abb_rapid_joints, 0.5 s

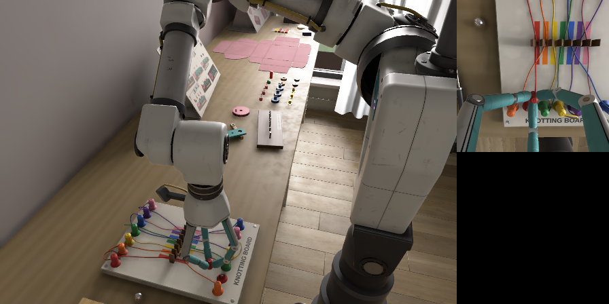R joints 115 -3 -122 111 -78 54 39, 302 111 51, 0 -1 -100, -43 -90 1, 8, tips 0 -9 198, 10 6 199, -9 5 199. Torso joints 334. Base. Camera 114 502 645, 28 -76 -59, -93 -36 1
MoveAbsJ [114.7,-2.5,-121.5,110.9,-77.9,54.1,38.5], vmax, fine, tool0;
g_MoveTo 8.1;
Set_thumb [0.0,-9.1,198.3];
Set_index [9.7,6.4,198.9];
Set_middle [-9.2,5.4,199.2];
Set_torso [334.2];
Set_base [0.0,0.0,0.0];

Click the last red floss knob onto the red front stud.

MoveAbsJ [115.6,-6.0,-120.4,112.5,-77.2,54.1,43.0], vmax, fine, tool0;
g_MoveTo 5.5;
Set_thumb [0.0,4.7,193.1];
Set_index [-9.4,-5.4,190.2];
Set_middle [10.2,-6.2,190.4];
Set_torso [335.2];
